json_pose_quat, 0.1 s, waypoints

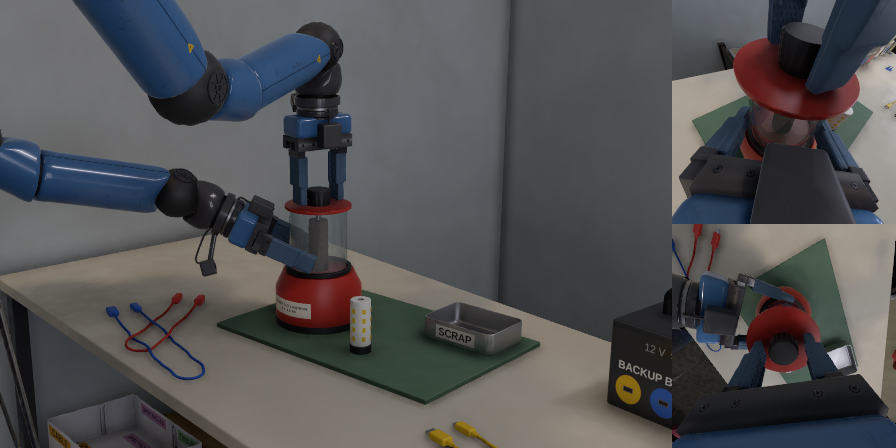R 601 8 214, 0 -1 -100, 99 -12 0, 54. L 587 17 120, 70 -57 -43, -63 -78 0, 94. Base. Camera -302 -1194 570, 59 76 -26, 79 -61 0
{"right": {"position": [0.601, 0.008, 0.214], "rotation": [0.003, 0.747, 0.665, -0.002], "gripper": 0.054}, "left": {"position": [0.587, 0.017, 0.120], "rotation": [0.177, 0.797, -0.281, 0.505], "gripper": 0.094}, "base": [0.000, 0.000, 0.000]}

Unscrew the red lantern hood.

{"right": {"position": [0.600, 0.008, 0.214], "rotation": [0.003, 0.747, 0.665, -0.001], "gripper": 0.014}, "left": {"position": [0.589, 0.017, 0.110], "rotation": [0.180, 0.800, -0.281, 0.498]}}
